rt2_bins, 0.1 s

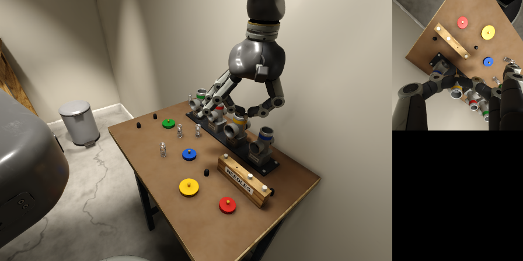R 527 -146 198, 1 -1 -100, -41 91 -1, 4, tips 0 -16 158, 30 108 170, 0 11 160, -30 108 170. Camera 118 -279 458, 65 45 -61, 58 -81 3

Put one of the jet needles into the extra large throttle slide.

0 145 136 130 128 127 128 255 128 128 128 128 128 128 128 128 128 128 126 128
